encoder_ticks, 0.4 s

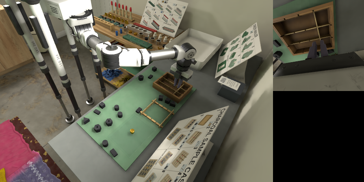R joints 27 95 -93 78 -86 89 -29, 827 127 887, 0 -2 -100, 99 -16 0, 13. Torso joints 612. Base. Camera 995 -563 1526, -38 58 -72, 82 56 2
2351,3124,990,2940,1075,3061,1714,13,612,0,0,2048

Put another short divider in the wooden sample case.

2511,3144,1003,3078,1093,3055,1679,13,607,0,0,2048
